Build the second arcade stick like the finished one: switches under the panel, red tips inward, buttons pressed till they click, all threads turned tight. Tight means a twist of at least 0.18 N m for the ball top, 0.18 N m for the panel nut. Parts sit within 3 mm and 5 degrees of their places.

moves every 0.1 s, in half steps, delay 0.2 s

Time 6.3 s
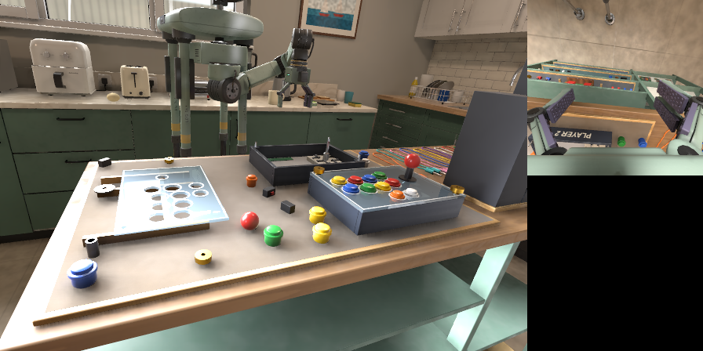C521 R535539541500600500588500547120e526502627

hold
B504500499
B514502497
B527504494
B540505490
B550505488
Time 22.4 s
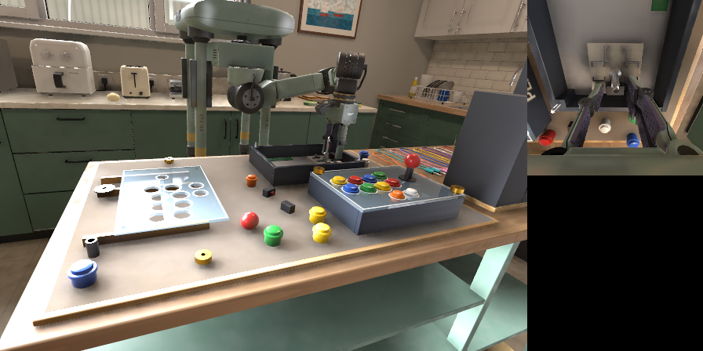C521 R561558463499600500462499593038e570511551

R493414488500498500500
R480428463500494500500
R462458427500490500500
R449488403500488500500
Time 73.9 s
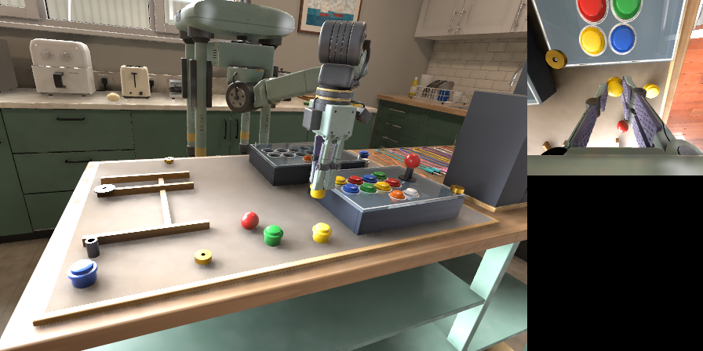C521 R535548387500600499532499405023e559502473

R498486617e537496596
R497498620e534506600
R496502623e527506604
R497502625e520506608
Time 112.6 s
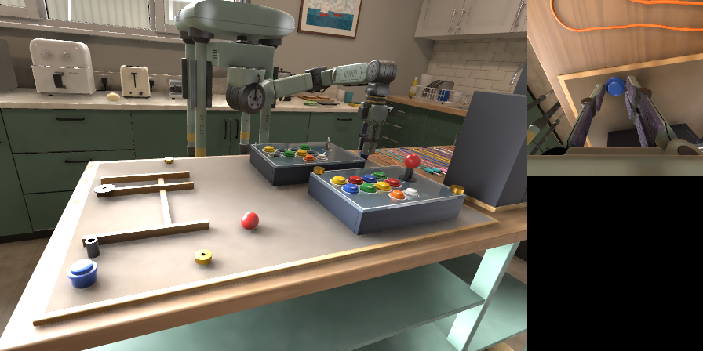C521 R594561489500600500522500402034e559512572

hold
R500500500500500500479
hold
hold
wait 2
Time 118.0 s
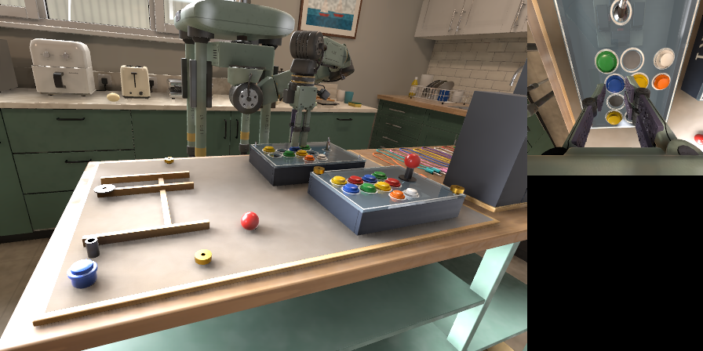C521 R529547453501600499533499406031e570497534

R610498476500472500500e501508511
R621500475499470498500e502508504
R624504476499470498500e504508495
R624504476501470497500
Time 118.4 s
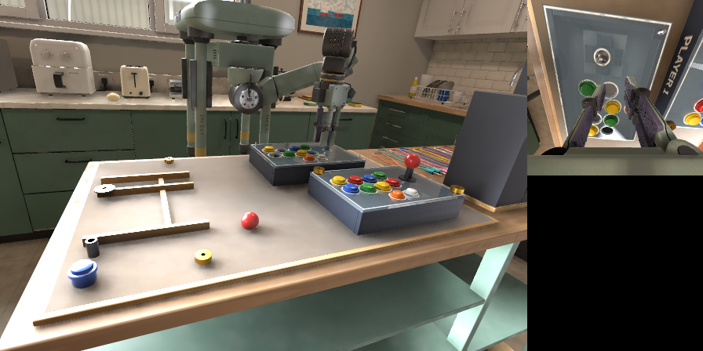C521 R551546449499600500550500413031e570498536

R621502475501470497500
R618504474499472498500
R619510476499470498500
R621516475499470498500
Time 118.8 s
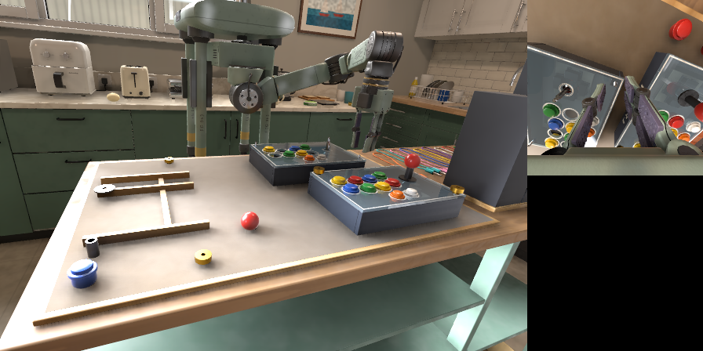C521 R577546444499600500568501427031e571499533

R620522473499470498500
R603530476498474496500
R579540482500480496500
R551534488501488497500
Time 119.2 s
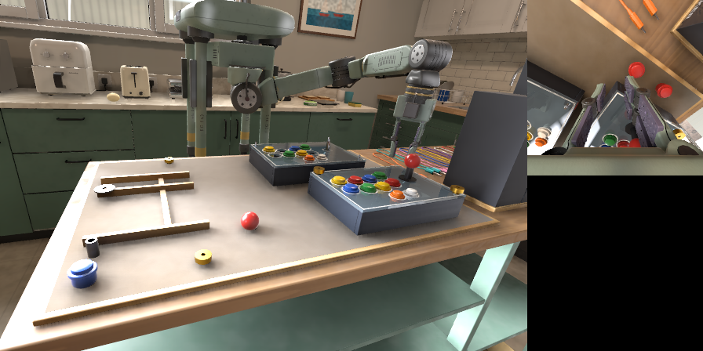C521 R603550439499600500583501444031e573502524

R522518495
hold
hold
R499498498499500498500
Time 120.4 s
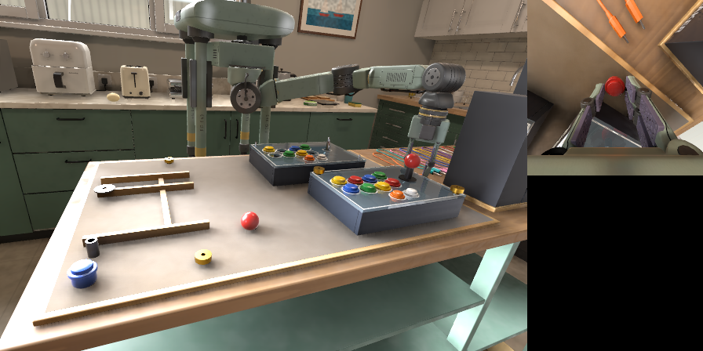C521 R612561436501600500587500450034e575508518

R500500500500500500479
hold
hold
hold
hold
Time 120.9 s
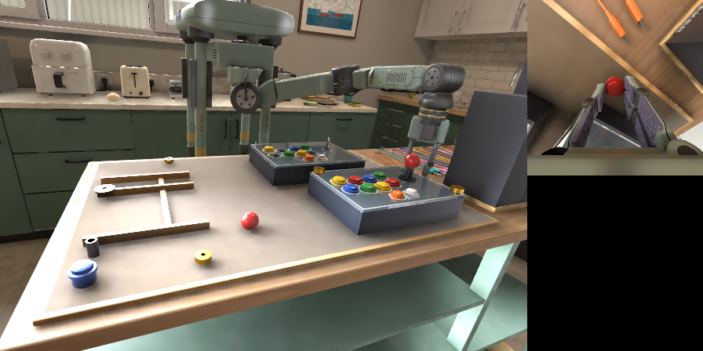C521 R612561436501600500587499450024e575508518

hold
hold
hold
R500488500
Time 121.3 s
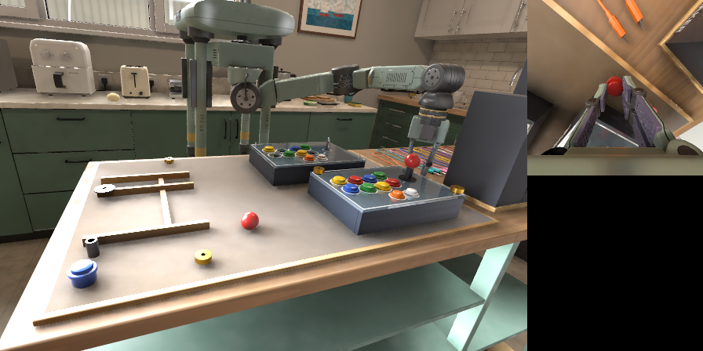C521 R612561436501600500587499450023e575508518

R500468500
R489446501e494482501
R473430505498504501500
R448430510500508500500
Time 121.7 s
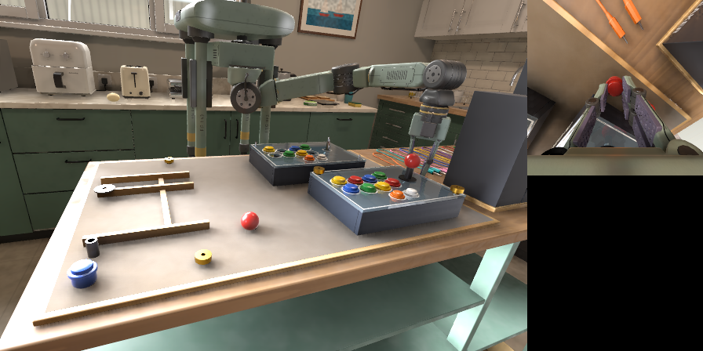C521 R612558436501600500587499450023e575507518

R420446516501512502500
R404466521501514502500
R396478523501516502500
R391486521501516502500
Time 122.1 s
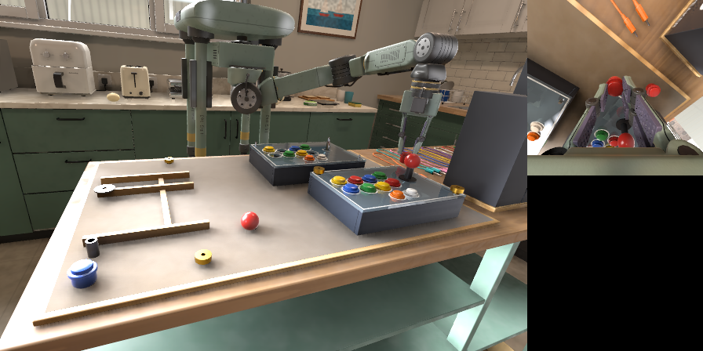C521 R601544438501600499584499445023e572500523

R391494521501516502500
R389498522501516502500
R389500522502516504500e496498523
R389504522502516504500
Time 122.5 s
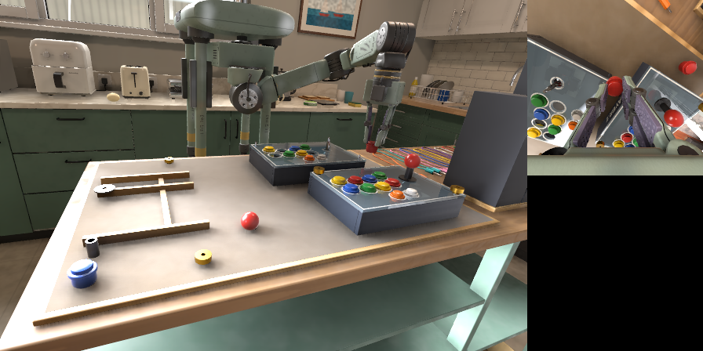C521 R578541443501600499577498436023e570496532

R389506522499518503500
R400506521499516503500
R416506517501512502500
R444504510501508502500
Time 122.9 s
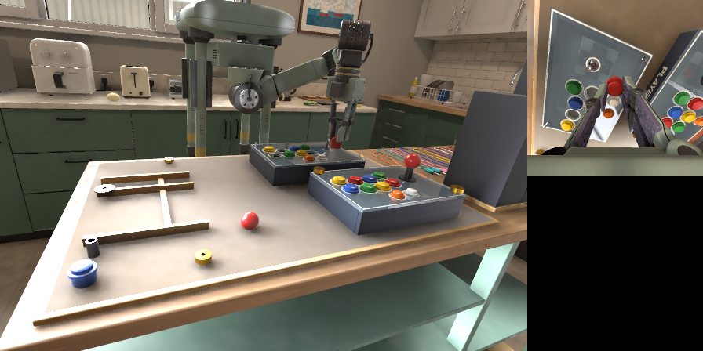C521 R554541448501600499568499427023e569494536

R477502504
hold
hold
R500500500
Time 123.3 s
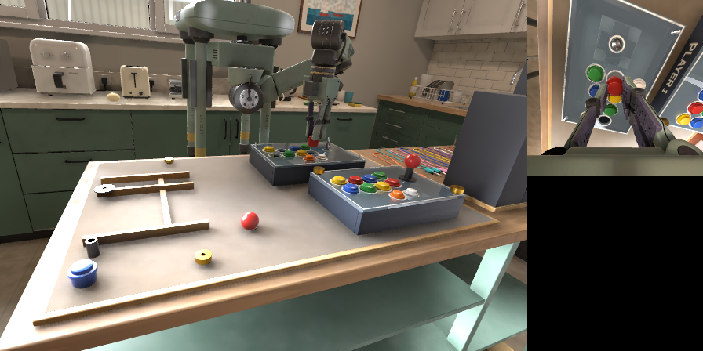C521 R541542450501600499563499422023e568492536

R500502500
R500514500
R500528500501500502500
R500532500
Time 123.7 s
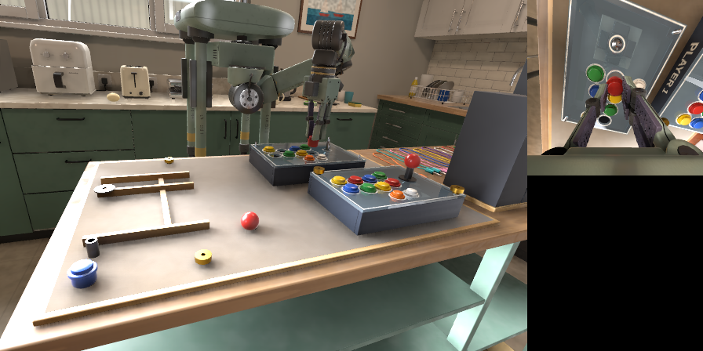C521 R541542450500600499563499422023e568493536

R500530500
R500528500e506516499
R500528500e506516499
R500530500e506514499
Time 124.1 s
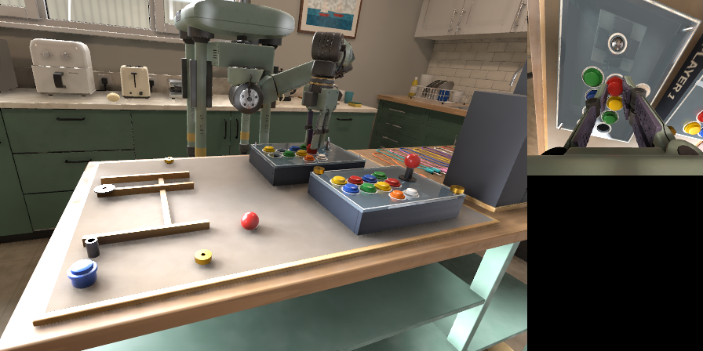C521 R541549450500600500563500422023e569495536

R500530500e505514497
R500532500
R500530500
R500516500
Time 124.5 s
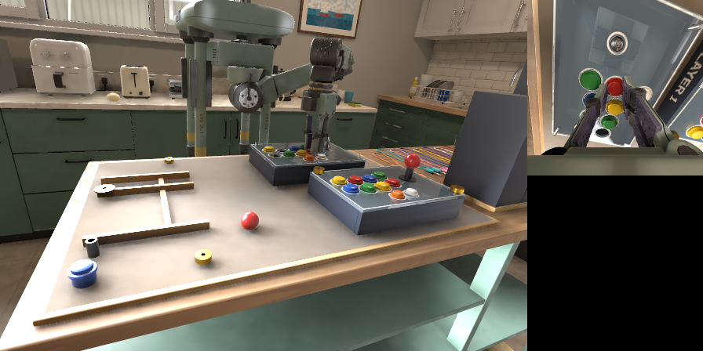C521 R541551450500600499563499422023e570497536

R500502500
R500500500
R500498500
hold
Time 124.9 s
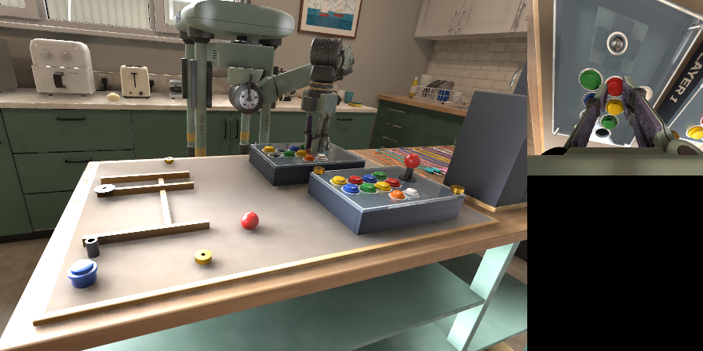C521 R541551450500600499563500422023e570497536

hold
R500498500501500502510
R500498500501500502508
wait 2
R500490500
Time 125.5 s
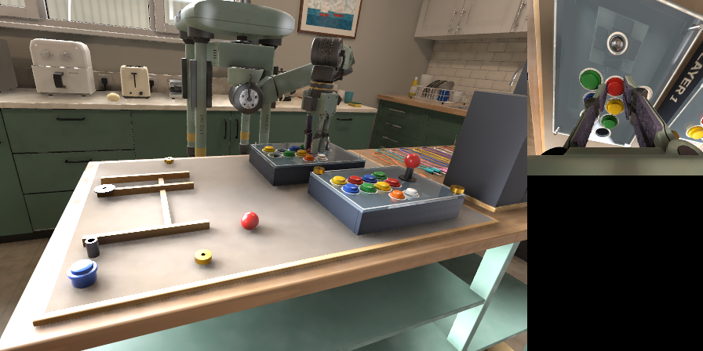C521 R541551450499600500563500422029e570497536

R500472500
R520468491500494500500
R559482475502484499500
R590496460502476499500
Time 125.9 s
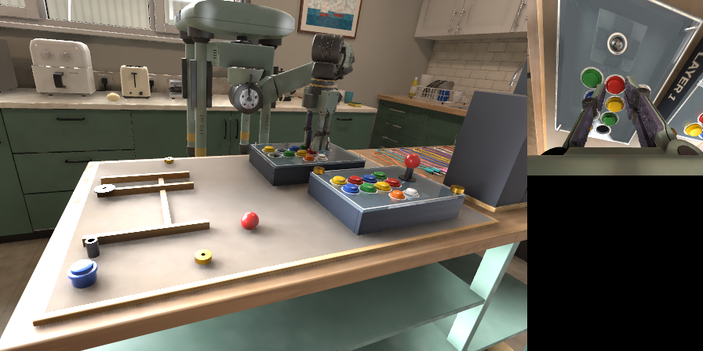C521 R541548450499600500563500422031e569496536

R606500451500470500500
R615502448499468498500e509510463
R618506449499468498500
R615510448499468498500
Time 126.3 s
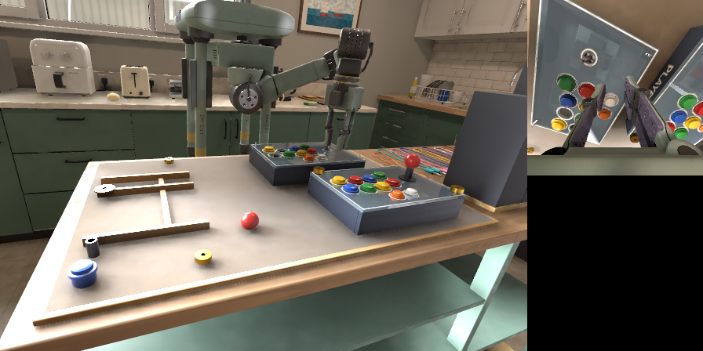C521 R558546443499600501575501434031e570495531

R617512447499468498500
R617512447499468498500
R615512448498468496500
R615512448500468496500
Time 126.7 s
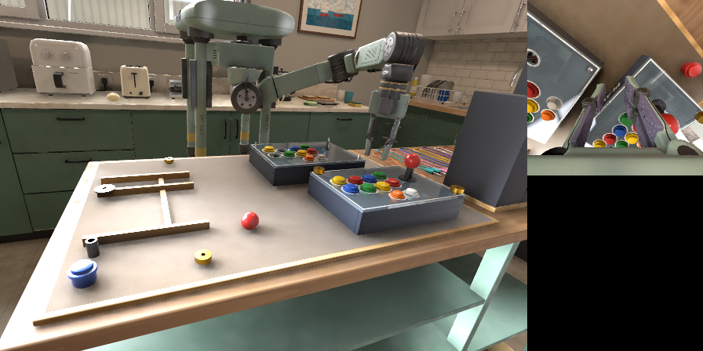C521 R587548430498600501590502456031e572498516

R612512450501468497500
R599520455499472498500
R577536465498480496500
R546538480500488496500
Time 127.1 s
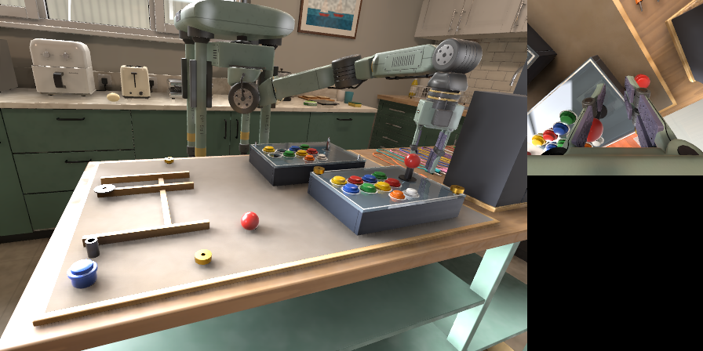C521 R609550421498600501597502476031e571502501

R522522490500494496500
hold
hold
hold
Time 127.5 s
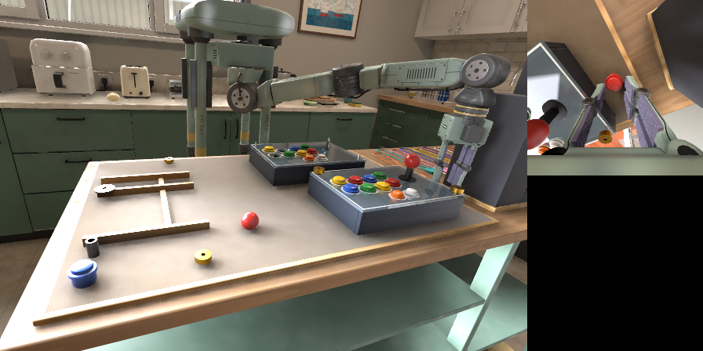C521 R620556416499600501599501487031e569507489

R496512500499500498503
R494522501497500499503
R496524500
R498522501
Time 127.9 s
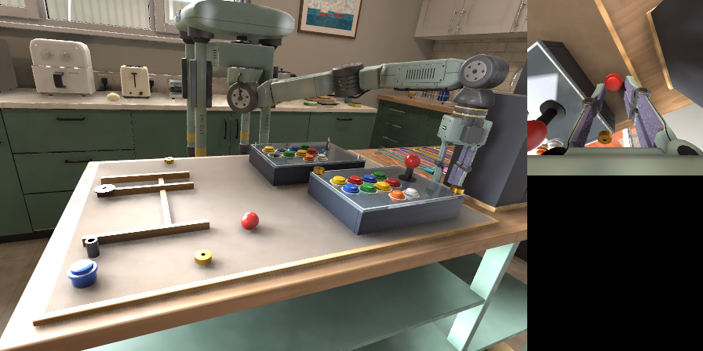C521 R620557416500600500599500487032e570507490

hold
R500504500
hold
hold
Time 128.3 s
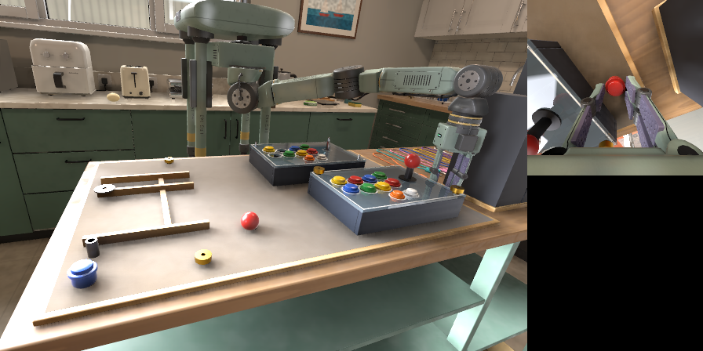C521 R619561416500600499599500487034e571509492

hold
hold
R500500500500500500479
hold
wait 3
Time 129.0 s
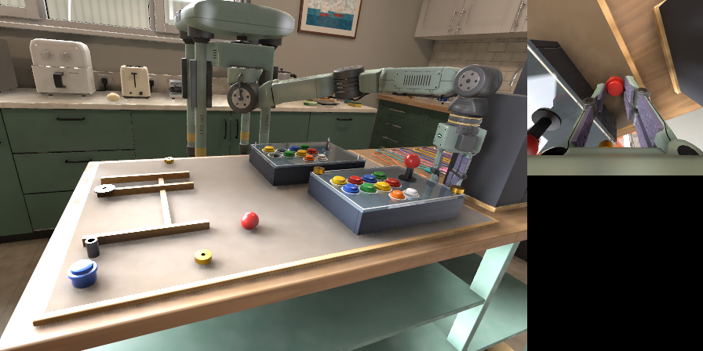C521 R619561416500600499599500487027e571509492

hold
hold
hold
R500488500
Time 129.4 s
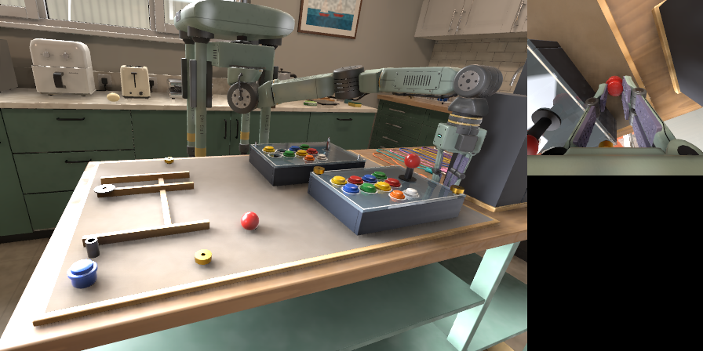C521 R619561416500600499599500487023e571509492

R500468500503500501500
R492444502503502501500
R479422507502506499500
R454416516500514500500
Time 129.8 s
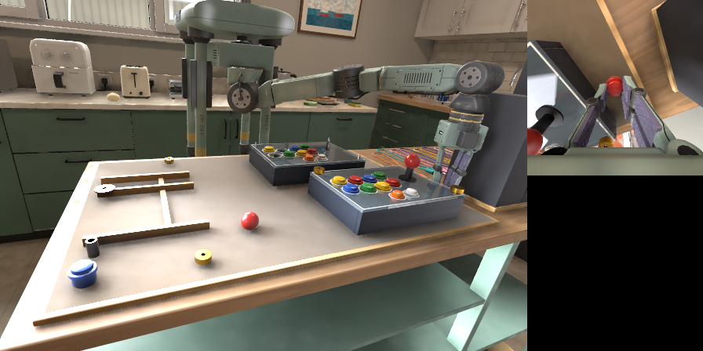C521 R619558416500600500599500487023e570508491

R425422525500524500500
R402434533501530502500
R393446538501534502500e502466574
R387466539502536504500
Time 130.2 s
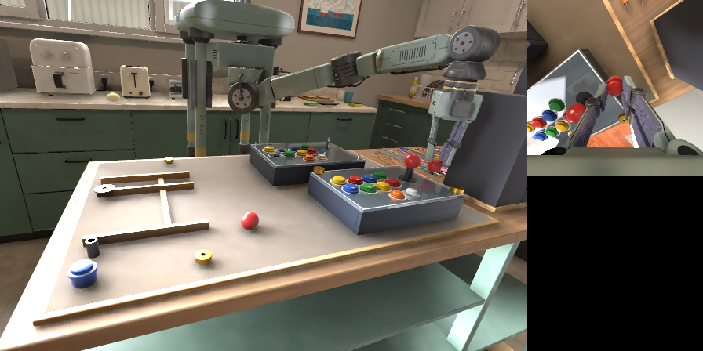C521 R609541419501600500597499477023e569498498

R383490541502536504500
R381506540500536504500
R377512542500538504500
R381512540501538502500
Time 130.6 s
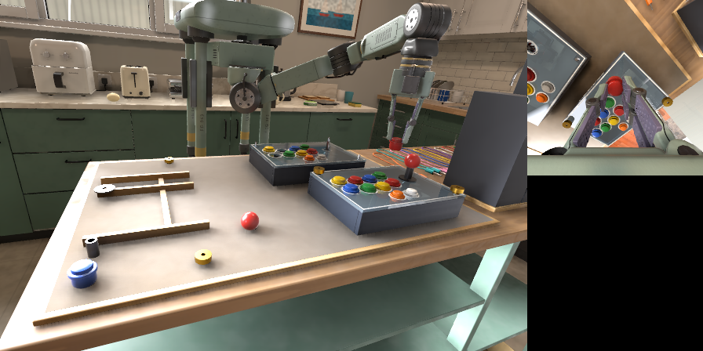C521 R582534428501600500586499449023e569491517

R382512539501538502500
R382512539502536504500
R381514540502536504500e502510517
R381514540502538504500
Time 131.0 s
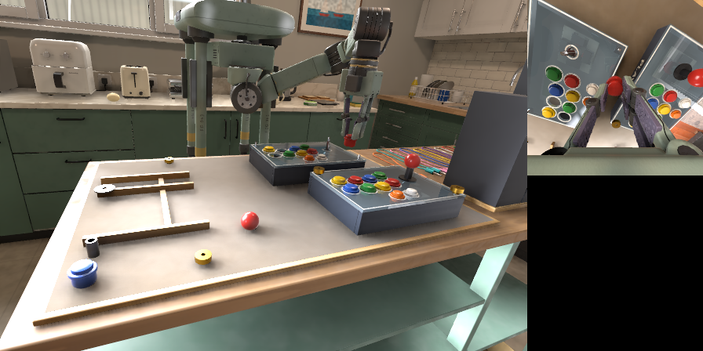C521 R559536436502600500571499429023e568490524

R379514541501538502500
R392514536499534503500
R413516529500528504500
R443514520502518504500
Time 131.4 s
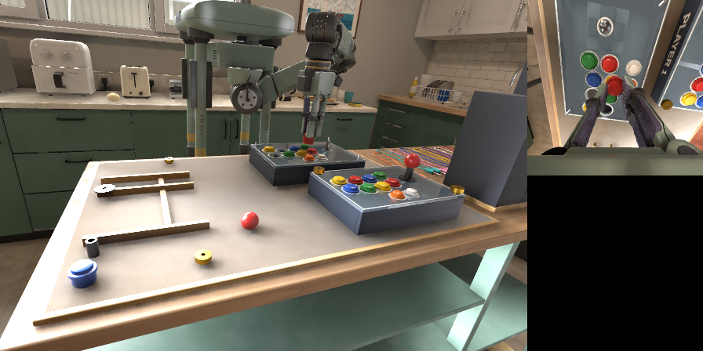C521 R533539445501600500549500413023e568490527

R474508507
hold
hold
hold
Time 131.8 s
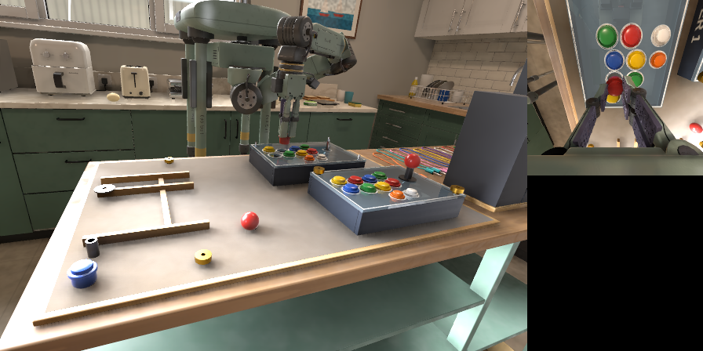C521 R520541449501600501536500407023e568490525

R498516501
R496532502498500501500e509518500
R498536501
R499530498
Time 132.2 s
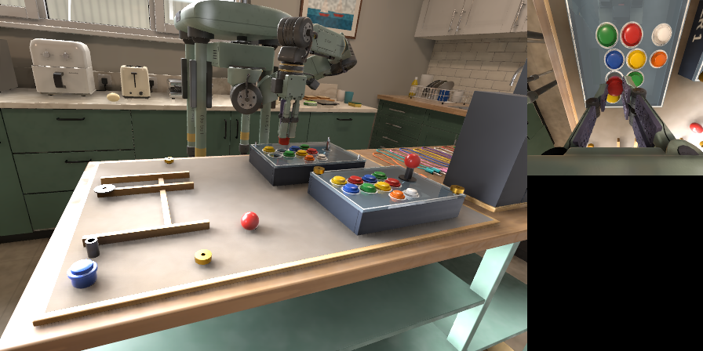C521 R520544450500600501536501407023e569492525

R500526500
R498526501
R500530500
R500530500
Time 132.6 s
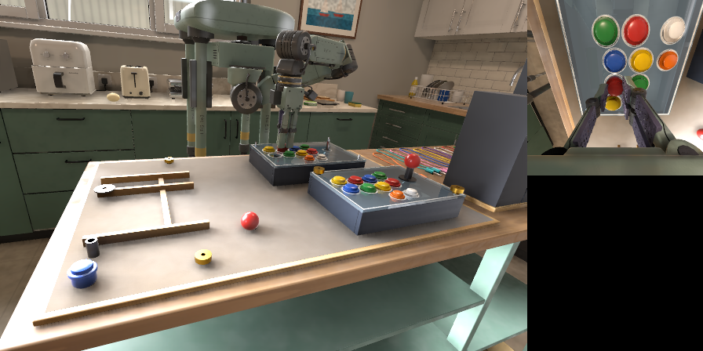C521 R520550449500600500536500407023e570494524

R500532500
R500530500
R500516500
R500502500
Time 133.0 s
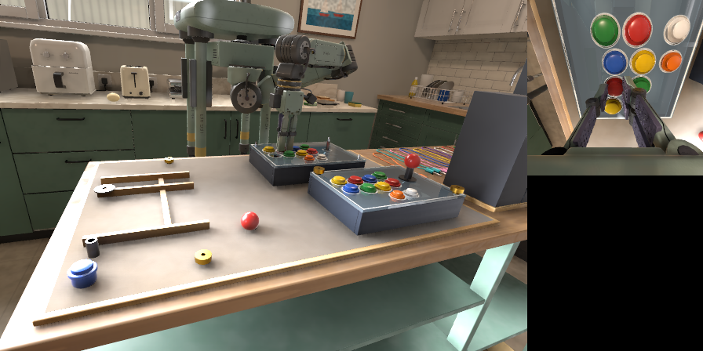C521 R520552450500600499536499407023e570494524

R498498501
hold
hold
hold
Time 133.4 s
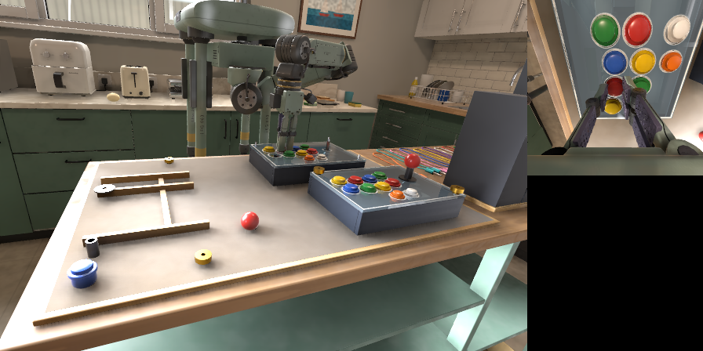C521 R520552450500600500536500407023e570494525

R500498500500500500510
R500498500500500500508
hold
hold
R502496499
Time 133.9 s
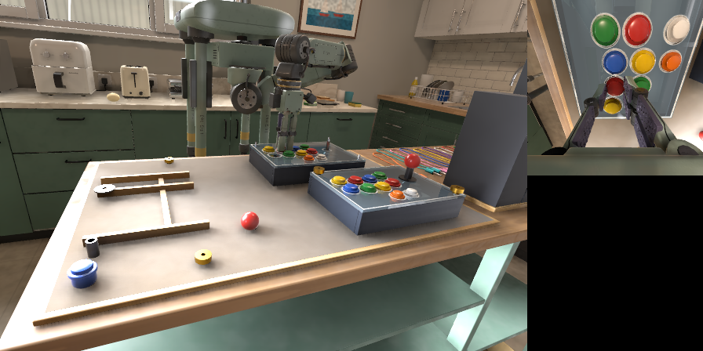C521 R519551450500600500536500407030e570494525

R500480500
R493466495500502500500
R462474475500504500500e492480452
R427490453500504500500e495496400
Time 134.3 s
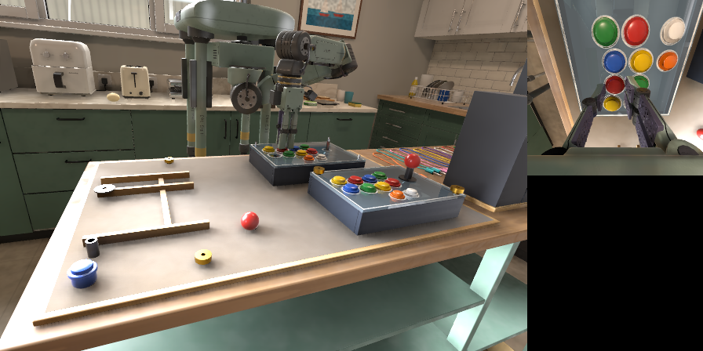C521 R519547449500600500535500406031e569492524

R407500442500506500500e489502372
R398500435500508500500e471486368
R396500436500506500500e462498364
R393500433498506501500e452506367
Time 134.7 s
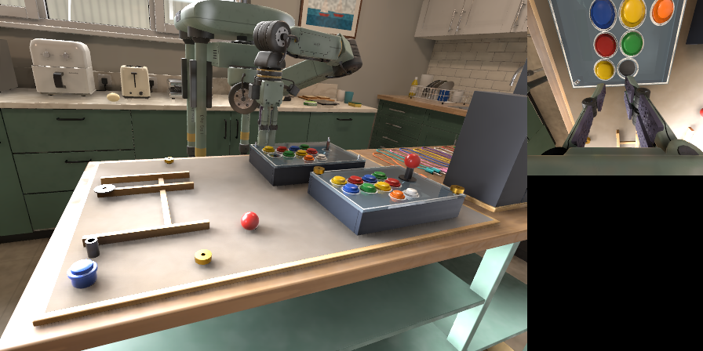C521 R503546439500600500532500405031e568491506

R396504434498508501500e440496382
R396506436498508501500e429490395
R394508435498506501500e428518389
R393510433498506501500e422530390
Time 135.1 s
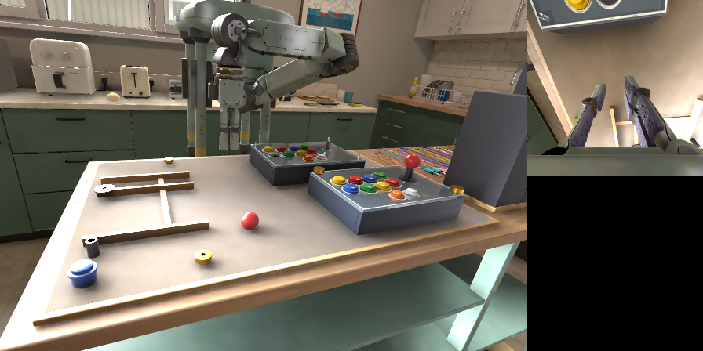C521 R480546425500600500526500404031e557490478

R394514431498508501500e411520405
R395516432498508501500e407510421
R397518433498506501500e404510432
R395520432498506501500e399518437
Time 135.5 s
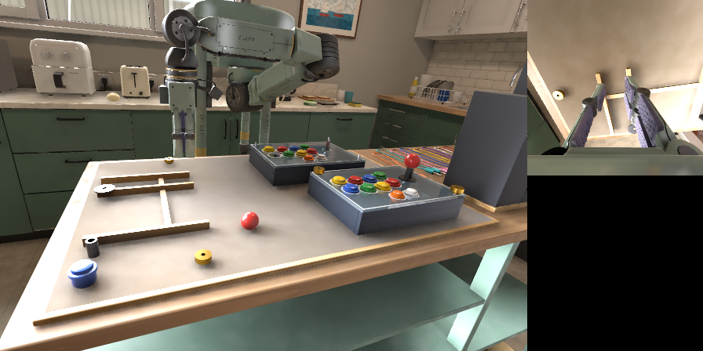C521 R457549410500600500521500402031e539493455

R398522435498506501500
R402522437498508501500
R415520444
R438514457496504502500
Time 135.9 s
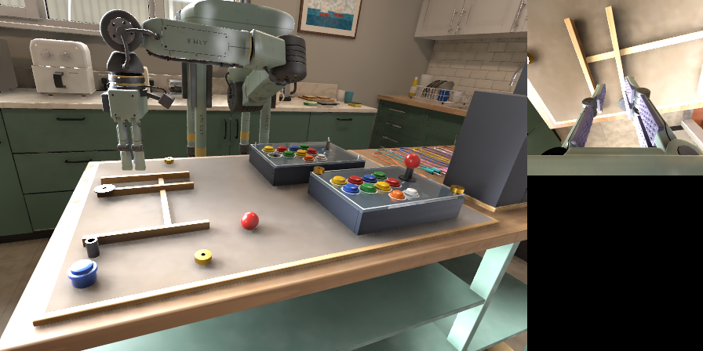C521 R434553396500600501517501401031e516497440

R470508478
R493504492
R503500496
hold
